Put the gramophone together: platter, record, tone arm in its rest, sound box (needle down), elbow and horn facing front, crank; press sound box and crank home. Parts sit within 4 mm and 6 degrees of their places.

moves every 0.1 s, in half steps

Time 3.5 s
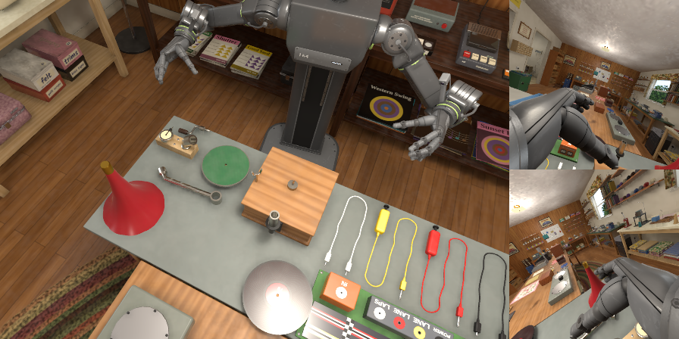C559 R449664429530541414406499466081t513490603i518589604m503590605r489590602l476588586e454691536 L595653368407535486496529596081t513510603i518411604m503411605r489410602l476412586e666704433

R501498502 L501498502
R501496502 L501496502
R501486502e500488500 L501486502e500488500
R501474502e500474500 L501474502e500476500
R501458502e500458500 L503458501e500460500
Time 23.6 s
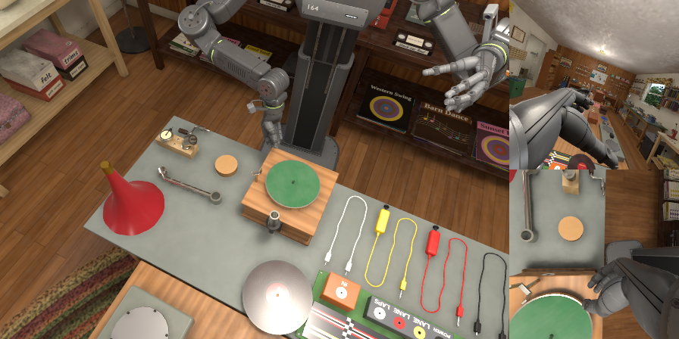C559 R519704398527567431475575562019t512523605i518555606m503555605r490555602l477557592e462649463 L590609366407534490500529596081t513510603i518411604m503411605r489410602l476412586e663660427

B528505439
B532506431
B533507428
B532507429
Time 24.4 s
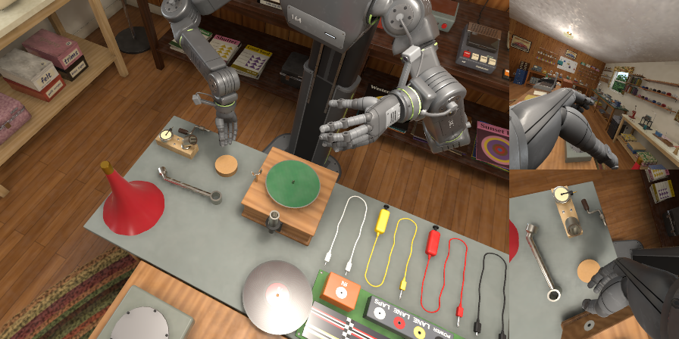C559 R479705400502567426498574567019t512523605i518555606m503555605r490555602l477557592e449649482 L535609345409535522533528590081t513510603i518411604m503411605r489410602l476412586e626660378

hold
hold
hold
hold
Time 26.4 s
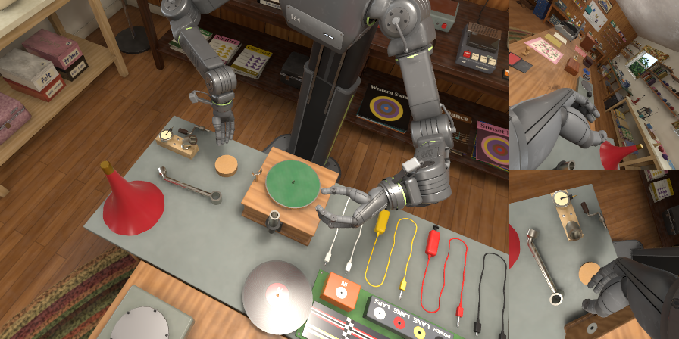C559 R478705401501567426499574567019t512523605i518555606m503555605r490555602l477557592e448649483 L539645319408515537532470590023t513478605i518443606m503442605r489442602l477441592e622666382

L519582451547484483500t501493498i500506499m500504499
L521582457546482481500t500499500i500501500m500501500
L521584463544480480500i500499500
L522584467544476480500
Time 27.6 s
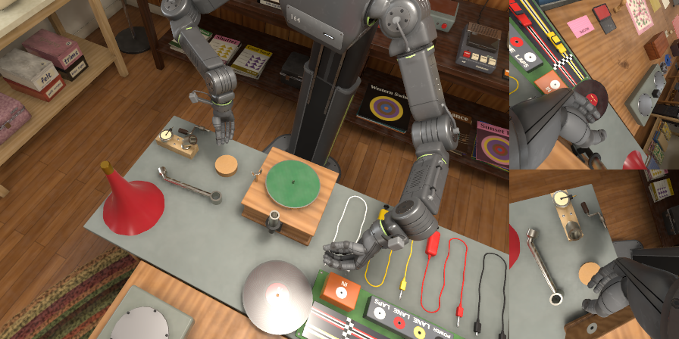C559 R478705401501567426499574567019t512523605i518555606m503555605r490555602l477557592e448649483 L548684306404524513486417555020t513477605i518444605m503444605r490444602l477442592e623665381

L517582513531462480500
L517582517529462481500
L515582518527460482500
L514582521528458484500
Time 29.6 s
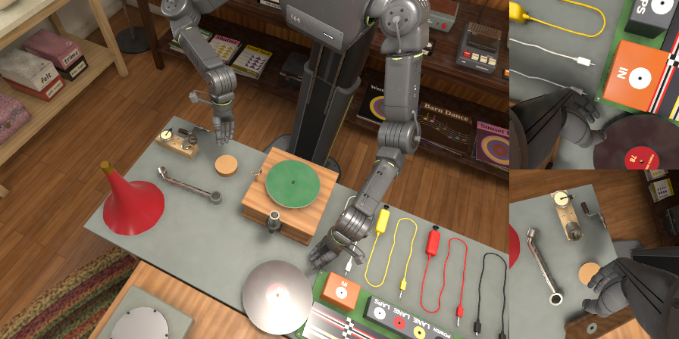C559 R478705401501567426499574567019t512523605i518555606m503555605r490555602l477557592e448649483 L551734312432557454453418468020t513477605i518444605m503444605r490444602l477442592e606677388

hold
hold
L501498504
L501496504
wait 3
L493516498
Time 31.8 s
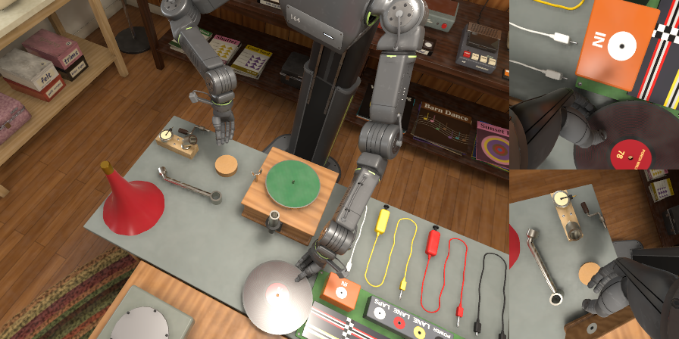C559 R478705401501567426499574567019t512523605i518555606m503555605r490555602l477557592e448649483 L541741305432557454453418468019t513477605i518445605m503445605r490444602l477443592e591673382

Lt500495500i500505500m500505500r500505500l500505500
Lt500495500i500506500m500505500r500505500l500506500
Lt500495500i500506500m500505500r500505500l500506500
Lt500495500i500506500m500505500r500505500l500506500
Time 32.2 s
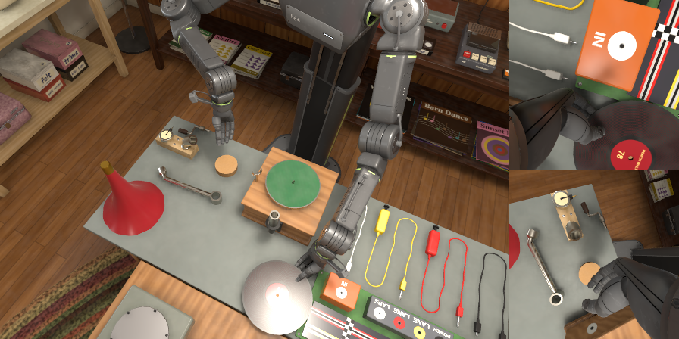C559 R478705401501567426499574567019t512523605i518555606m503555605r490555602l477557592e448649483 L541741305432557454453418468007t513471605i518451606m503451606r489451602l477450592e591673382

Lt500495500i500507500m500506500r500506500l500506500
Lt500499499i500502499r500506500
Lt502479491i499512495m500504497r500506500l500504499
Lt506461476i498521488m501508494r501505498
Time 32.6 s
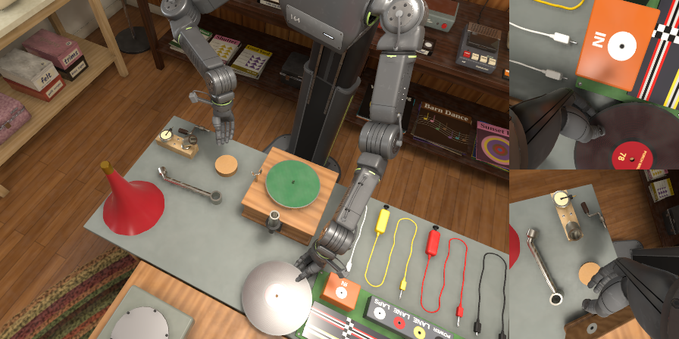C559 R478705401501567426499574567019t512523605i518555606m503555605r490555602l477557592e448649483 L541741305432557454453418468003t513471605i518454606m503456606r489456603l476455592e591673382

L501496502t509453462i498526484m501512491r502508496l501503499
L501494504496500506500t508455464i498524485r502509495l502503499
L503492503490498514500
L503488503485498524500t508457465i498524485r501508496
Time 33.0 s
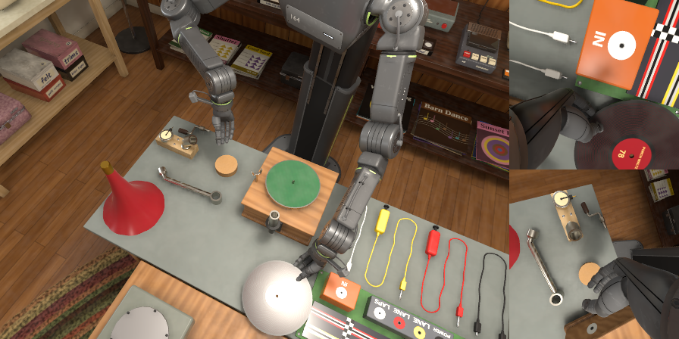C559 R478705401501567426499574567019t512523605i518555606m503555605r490555602l477557592e448649483 L540740305430554453455416470000t513466603i517457604m504457604r490457603l476457592e592674383

L505482502481498530500t508458466
L506470504478500533500i498525485m501512493e549522531
L506458504476500534500e552522532
L504446505477500536500
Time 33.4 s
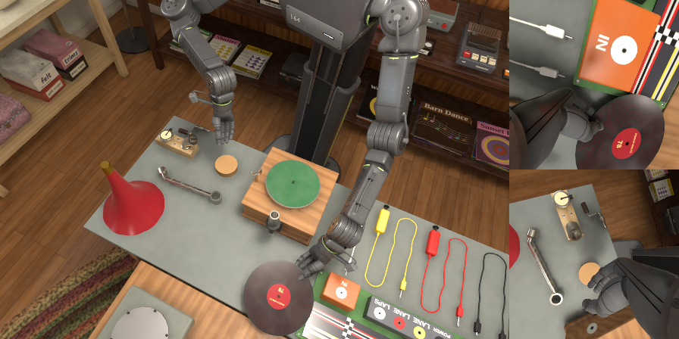C559 R478705401501567426499574567019t512523605i518555606m503555605r490555602l477557592e448649483 L541736305423537448469407480000t515464602i518455605m503458604r490460601l477459591e599678388

L501436504476500538500t505461468i498528482r500504498
L503426503475500537500
L503422503477500536500m501509494r500501500
L503426503479500531500
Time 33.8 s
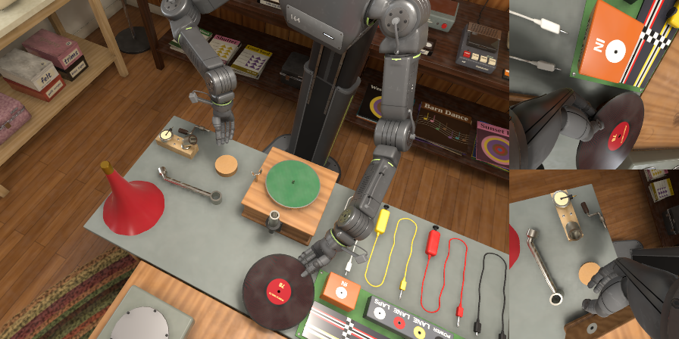C559 R478705401501567426499574567019t512523605i518555606m503555605r490555602l477557592e448649483 L541725305418515444488401492000t516464603i517455605m503459603r490463600l478459591e606681394

L501436504482500528500
L501456504
L501474502491500512500
hold
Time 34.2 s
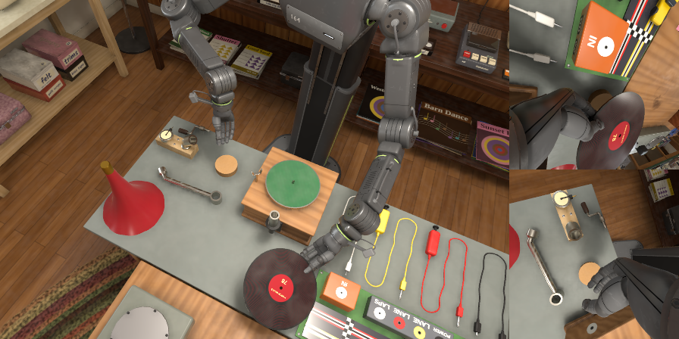C559 R478705401501567426499574567019t512523605i518555606m503555605r490555602l477557592e448649483 L541717305417501444499400499000t516464603i517455605m504459603r491462600l478459591e609682397

Lt503460468i498529481m500509495
hold
hold
L503470508
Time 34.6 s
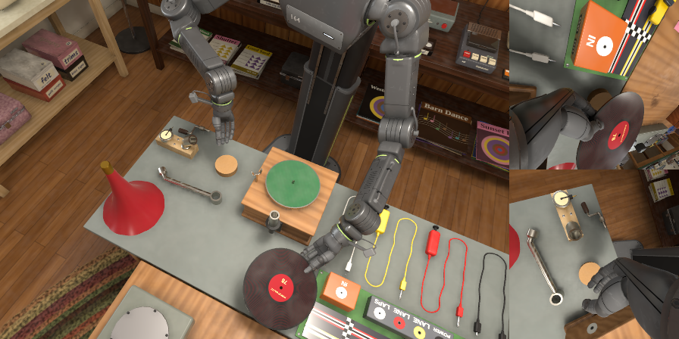C559 R478705401501567426499574567019t512523605i518555606m503555605r490555602l477557592e448649483 L541716305417500444500400500000t516464603i517455605m504459603r491462601l478459591e610682397

L508442516
L519412536496504499500t502461468e552494515
L531402557491508499500
L543402578484514497500
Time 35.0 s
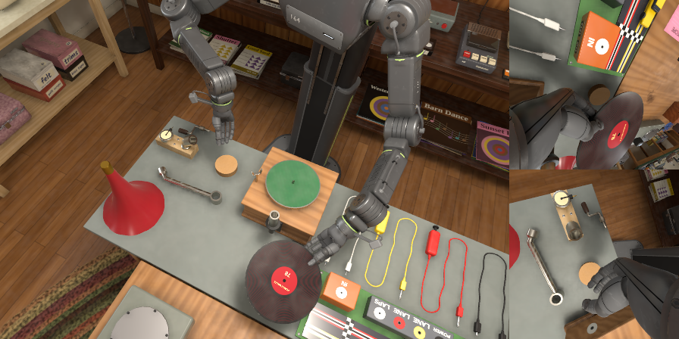C559 R478705401501567426499574567019t512523605i518555606m503555605r490555602l477557592e448649483 L543706309417500445499400501000t516464603i517455605m504459603r490462601l478459591e616682399

L550410593479520495500
L555422606476524494500
L555434612474528492500m500508496
L555446618473532490500e608458570
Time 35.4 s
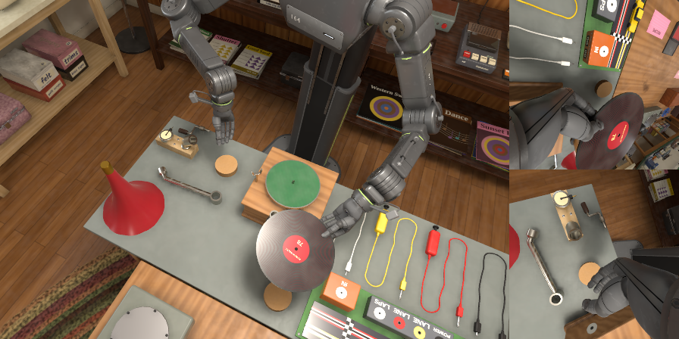C559 R478705401501567426499574567019t512523605i518555606m503555605r490555602l477557592e448649483 L551694324411498454496401512000t516464603i517455605m503459603r490462601l478459591e631679409

L556454620473536489500
L551464618474540488500t502461469
L545472614476542487500
L535480604480544486500
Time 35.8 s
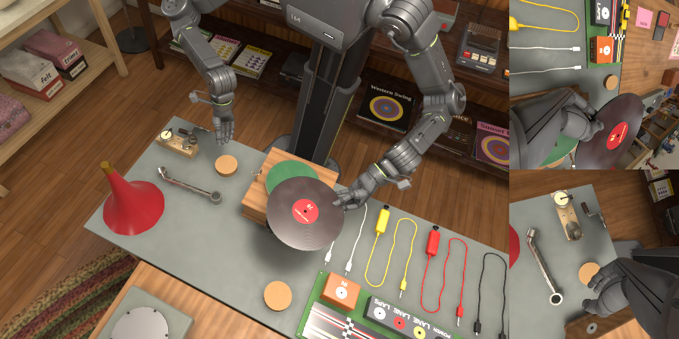C559 R478705401501567426499574567019t512523605i518555606m503555605r490555602l477557592e448649483 L559688342404499472493404526000t515464603i517455605m502459603r490462601l478459591e646671419

L527488594482544485500
L518498581484546485500
L510506569488546485500
L502512554491548486500t501461469i497530480m502508495
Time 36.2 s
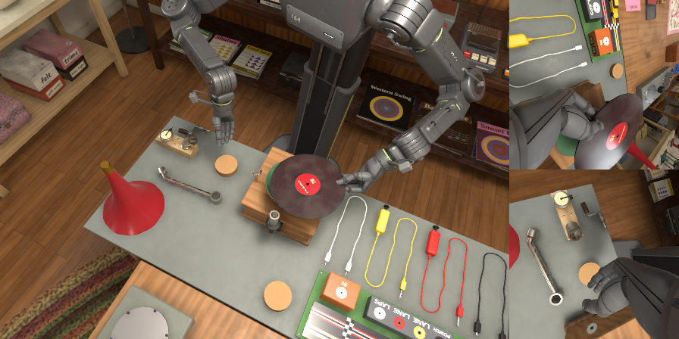C559 R478705401501567426499574567019t512523605i518555606m503555605r490555602l477557592e448649483 L562687355400505492492407535000t515464603i517455605m502459603r490462601l478459591e655662423

L494518543495548487500
L485528531497548486500
L481534519498546488500t500460469m499508497
L481538511500540489500
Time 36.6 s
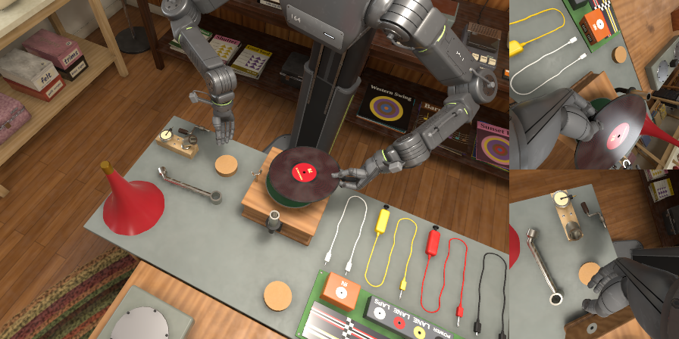C559 R478705401501567426499574567019t512523605i518555606m503555605r490555602l477557592e448649483 L560691362403514520495408540000t515464603i518455605m506457604r490461601l478459591e656658415

L486538507501534491500
L491526505i497528481m498508495
L497514503501512497500
L499504503
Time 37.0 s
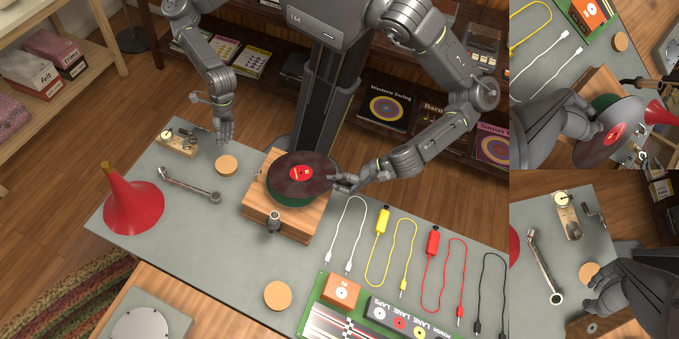C559 R478705401501567426499574567019t512523605i518555606m503555605r490555602l477557592e448649483 L559696363407517533497408540000t514465603i518456605m503458604r490460601l478459591e655658409

Lt502459468m502509495
hold
hold
hold
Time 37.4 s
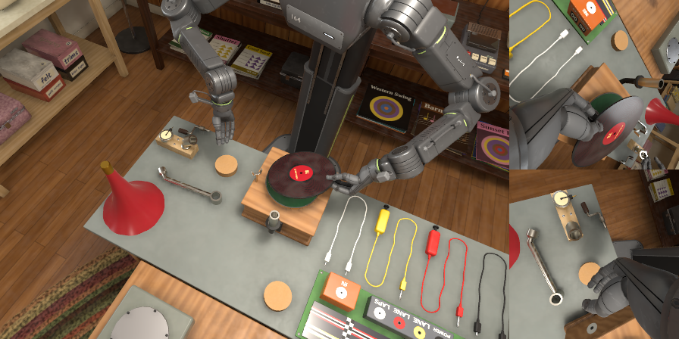C559 R478705401501567426499574567019t512523605i518555606m503555605r490555602l477557592e448649483 L559697363408518535497408540000t513465603i517456605m503458604r490460601l478459591e654658408

L499514504508494504500
L499530504517490505500
L499546504524484508500
L498552505528480507500m501508496r500504498
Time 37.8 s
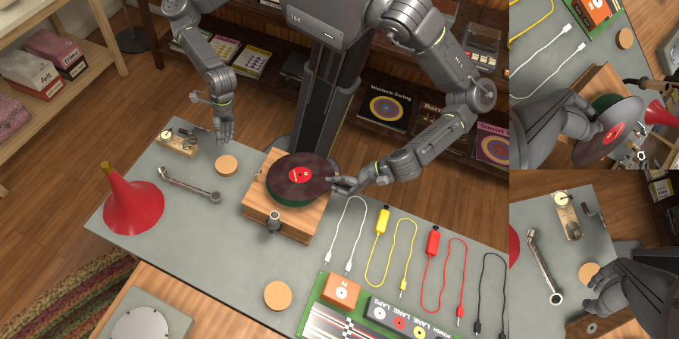C559 R478705401501567426499574567019t512523605i518555606m503555605r490555602l477557592e448649483 L558700363406514532498406534000t513465603i517456605m503458604r490460601l478459591e653660409

L494548506525482506500
L487540507519486506500
L484530508511492502500
L483522506
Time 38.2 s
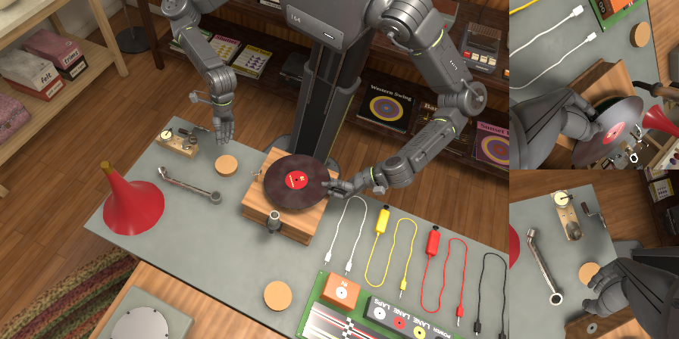C559 R478705401501567426499574567019t512523605i518555606m503555605r490555602l477557592e448649483 L557707363403507525499403522000t513465603i517456605m503458604r489460601l478459591e650664411

L489520504
L494520502
L499514503
hold
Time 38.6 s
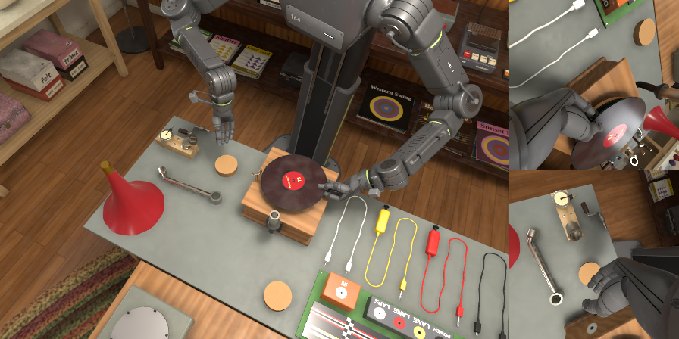C559 R478705401501567426499574567019t512523605i518555606m503555605r490555602l477557592e448649483 L556710363403507524498402521000t513465603i517456605m503458604r489460601l478459591e649666411

hold
hold
L499500503
hold
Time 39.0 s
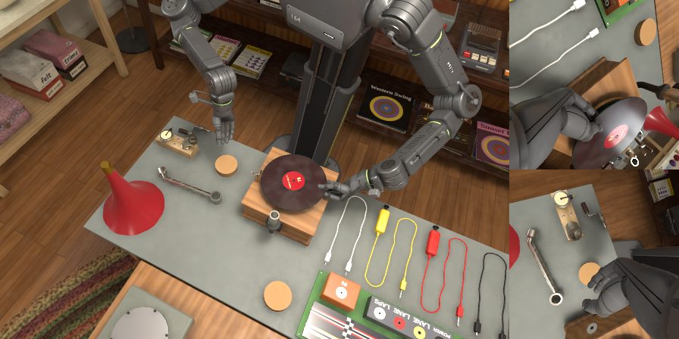C559 R478705401501567426499574567019t512523605i518555606m503555605r490555602l477557592e448649483 L556711363403507524498402521000t513465603i517456605m503458604r489460601l478459591e649666411

Lt501466478i498522487m501506497
L499498503500500489500t498487495i499508497m501502499r500501500
L499496503501502478500t500501500i500499500m500499500r500499500
L496494501502504465500t500501500i500499500m500498500r500498500l500498500
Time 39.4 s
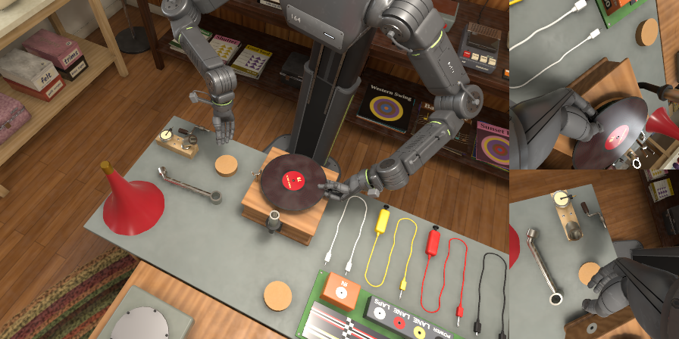C559 R478705401501567426499574567019t512523605i518555606m503555605r490555602l477557592e448649483 L556711364404511525494402521000t514467604i517456605m503458604r489460602l478459591e649665410

L496494501503504456500t500501499i501498500m499498500r500497500l500497500
L494494502503506450500t499501499i500498499m499497500r500497500l500496500
L496494501503504448500t499505500i500494500m499492501r500493500l499493500
L496494501503504450500t499509500i500491500m500487501r500491500l499489501e474472428
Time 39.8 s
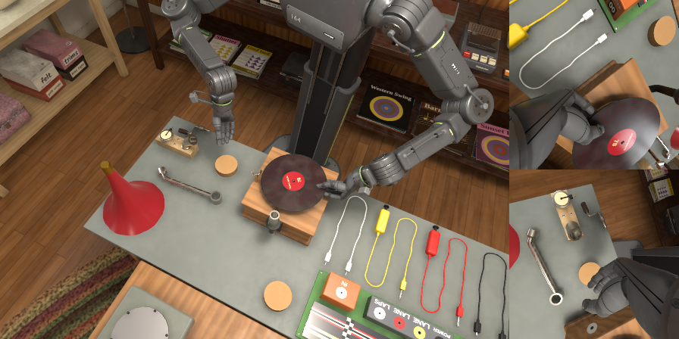C559 R478705401501567426499574567019t512523605i518555606m503555605r490555602l477557592e448649483 L555711364410533528472406519003t513470603i517453604m502455603r489456601l478455591e648660400

L498494501503504454500t499507501m501486502r500490500e473470431
L506494498502504463500i500496501m501487502r500492501l500492501
L513496495500502477500t500501501m502490502l500496500e491468458
L519502493500502487500l500497500e500476477
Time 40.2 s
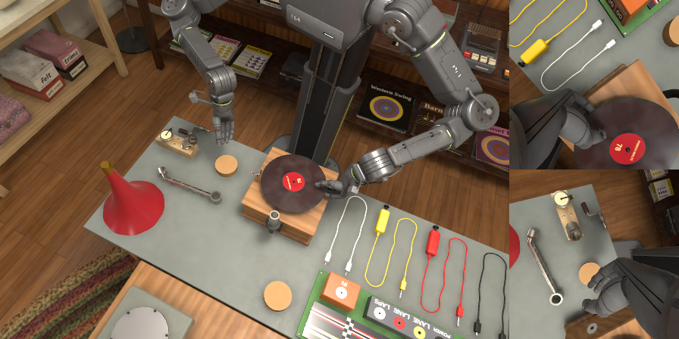C559 R478705401501567426499574567019t512523605i518555606m503555605r490555602l477557592e448649483 L556711363419551530453414519020t512477604i518445606m503443604r489445602l477444592e645655391

L520510495r501500500l500499500e504482488
L520512495m500503501
L521512494m499506500
L529508492
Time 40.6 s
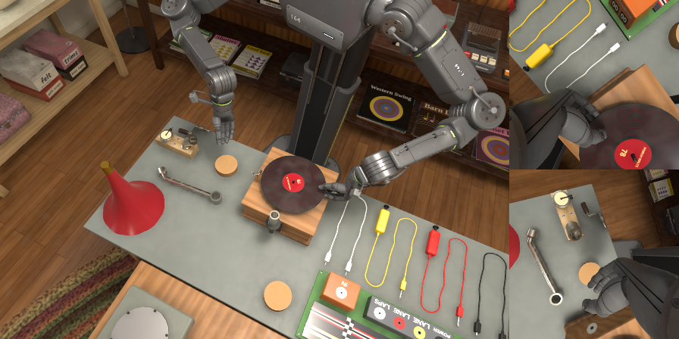C559 R478705401501567426499574567019t512523605i518555606m503555605r490555602l477557592e448649483 L558712362421553530451415519021t513476605i517445606m504440606r490445602l477443592e646653390

L535500490i500501499m499504499
L538484488
L540468488
L540448488
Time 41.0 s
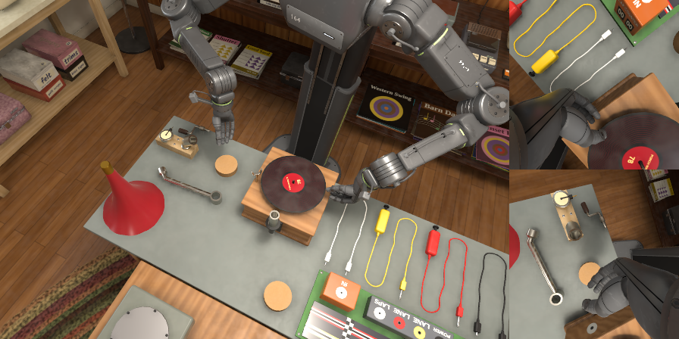C559 R478705401501567426499574567019t512523605i518555606m503555605r490555602l477557592e448649483 L564712360421553530451415519018t513476605i517446605m503445605r490445602l477443592e650648390

L536438489
L525450493
hold
L504486501
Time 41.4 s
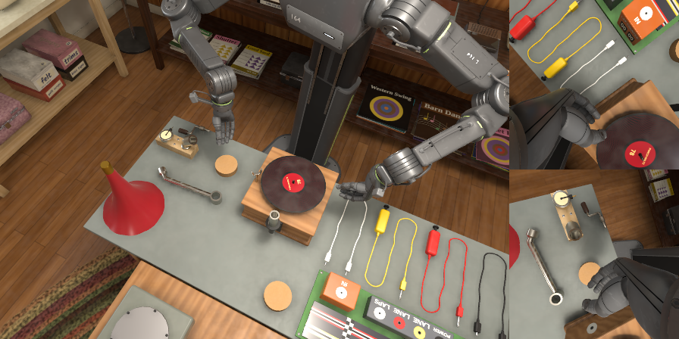C559 R478705401501567426499574567019t512523605i518555606m503555605r490555602l477557592e448649483 L569704358421553530451415519018t513476605i517446605m503445605r490445602l477443592e653639389

hold
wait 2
Li500499501
Lt500503501i500494502m500498501r500501499
Lt500513502i501484503m500489502r500510494l501504499
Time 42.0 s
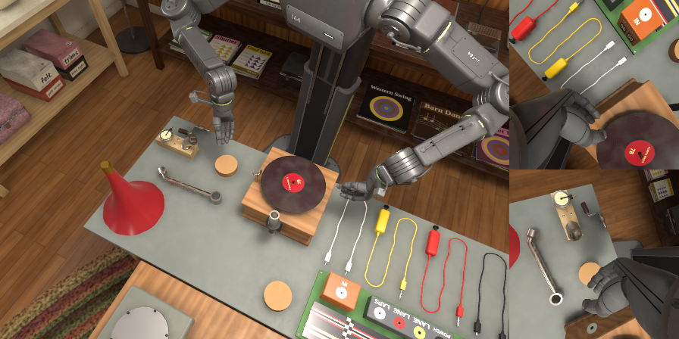C559 R478705401501567426499574567019t512523605i518555606m503555605r490555602l477557592e448649483 L569703358421553530451415519020t513477605i518444606m503445605r490445602l477443592e654639389

Lt500525500i502473500m501477502r501520479l505518489
Lt500529498i502472497m502470500r502521462l506525473
Lt500523497m502476498r501511463l504518464
Lr500501476l501507473
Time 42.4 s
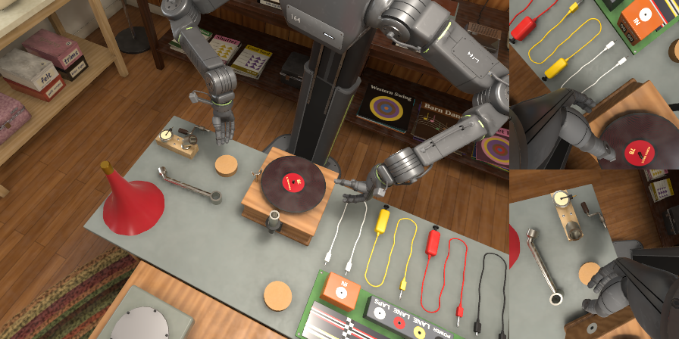C559 R478705401501567426499574567019t512523605i518555606m503555605r490555602l477557592e448649483 L569703358421553530451415519078t513506605i520414605m505416607r492468566l482468566e654639389

Lr500499492l500499485
Lr500500498l500500496
Lm500499500r500500498
Ll500500498
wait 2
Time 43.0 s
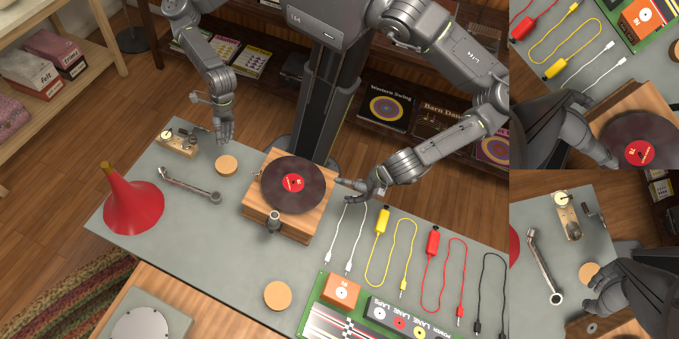C559 R478705401501567426499574567019t512523605i518555606m503555605r490555602l477557592e448649483 L569703358421553530451415519081t513511603i520411604m505410605r491466556l482467551e654639389

hold
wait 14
L497478503500502500500t500492501i500506501m500503500
L493458505500504500500t500486501i500512501m500509500
L497442503500502500500t500485501i500514501m500512500
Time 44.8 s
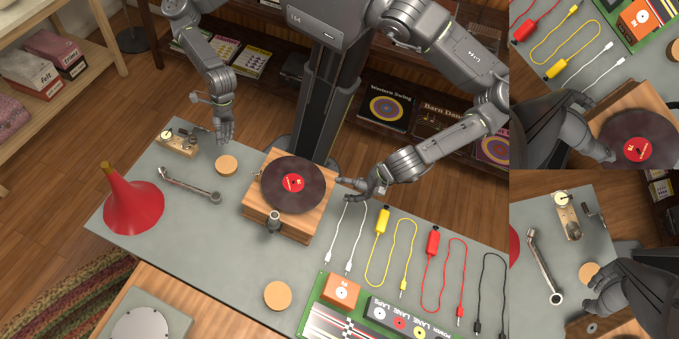C559 R478705401501567426499574567019t512523605i518555606m503555605r490555602l477557592e448649483 L569700358421553531451415520070t513501604i520420605m505416605r491466556l482467551e654638389

L503440503500498500500t500494500i500506500m500512500
L507454502t500495500i500504500m500505500
Li500503500m500505500
Lt500493500i500502500m500501500
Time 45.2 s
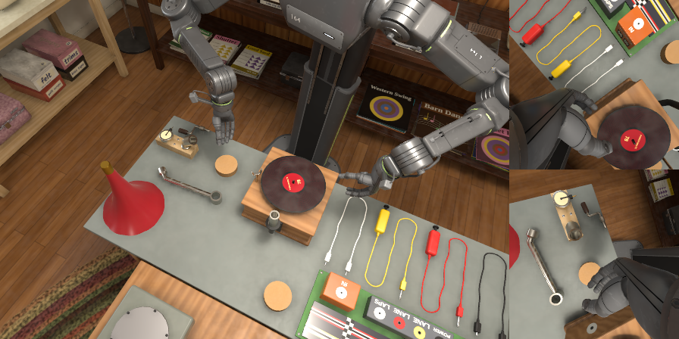C559 R478705401501567426499574567019t512523605i518555606m503555605r490555602l477557592e448649483 L569694358421553530451415519056t513494604i520427605m505425605r491466556l482467551e655637390

Lt500487499i500505500m500505499r500500498l501500498
Lt500498500i500501500m500501500r501500500l500500499
Lt500504500m500501500
L499498504r500500501
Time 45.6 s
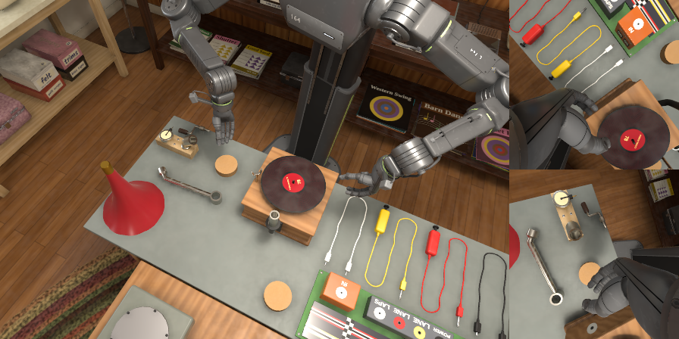C559 R478705401501567426499574567019t512523605i518555606m503555605r490555602l477557592e448649483 L569693358421553530451415519051t513491604i520428605m505427605r492466555l482467550e655637390

hold
Lt500502500 B500497500
B500489500
B501477500
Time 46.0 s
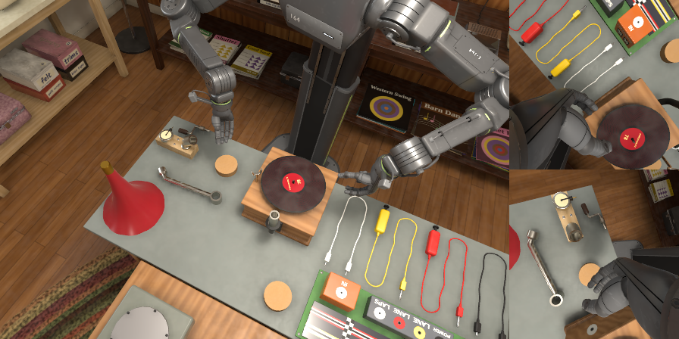C559 R477705402501567426498574567019t512523605i518555606m503555605r490555602l477557592e447649484 L568694359420552531451415519054t513494604i520428605m505427605r492467556l482467550e654637392

B502464500
B503452499
B503443499
B503437499
